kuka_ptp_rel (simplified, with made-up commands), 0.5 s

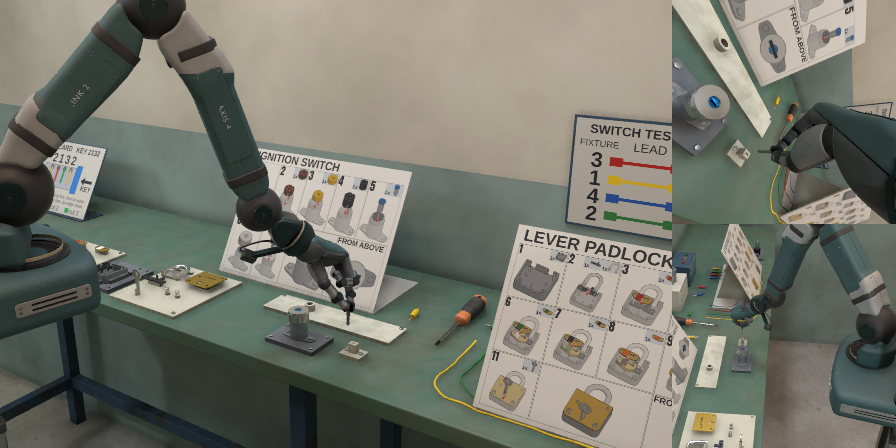R joints 26 34 128 -29 -44, 516 -239 102, 7 -50 -86, 99 13 1, 0, tips 15 41 124, 16 57 124, 6 44 66. Torso joints 721. Camera -310 -1100 650, 65 69 -32, 73 -68 -1

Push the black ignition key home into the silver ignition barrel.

PTP_REL {A1 -6.01, A2 -7.18, A3 9.13, A4 -0.93, A5 9.64}
SET_middle({middle_x 0.0, middle_y 0.6, middle_z -1.5})
